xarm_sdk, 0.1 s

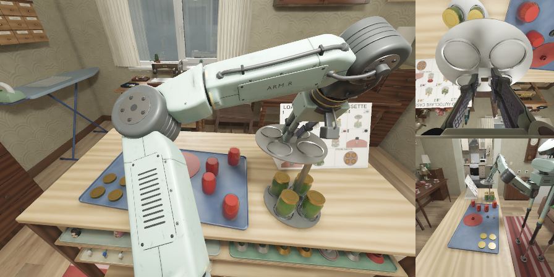R 652 -206 307, 47 2 -88, -2 100 1, 25. Base. Camera 244 6 558, 82 6 -57, 7 -100 0
arm.set_servo_cartesian([651.8, -205.9, 307.2, 179.5, 27.9, -178.8])
arm.set_gripper_position(176)
base.move(0.0, 0.0, 0.0)

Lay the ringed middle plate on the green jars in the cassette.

arm.set_servo_cartesian([637.4, -256.1, 297.2, 180.1, 28.0, -178.6])
arm.set_gripper_position(0)
base.move(0.2, -0.2, 0.0)
